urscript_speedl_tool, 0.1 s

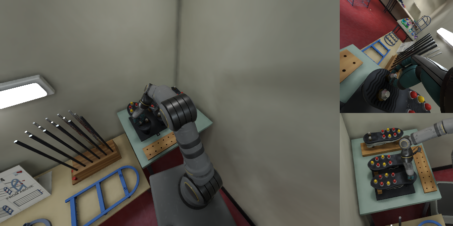R -180 552 414, 0 100 0, -87 0 -49, 3, tips 10 28 104, 19 51 105, 5 37 54. Base. Camera 1490, 0 75 66, 100 0 0

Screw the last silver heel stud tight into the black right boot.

speedl(in_tool([0.000, 0.000, 0.000, 0.01, 0.01, 2.04]), a=5)
rq_move(255)
set_thumb([0.000, 0.000, 0.000])
set_index([0.000, 0.000, 0.000])
set_middle([0.000, 0.000, 0.000])
set_base([0.000, 0.000, 0.00])
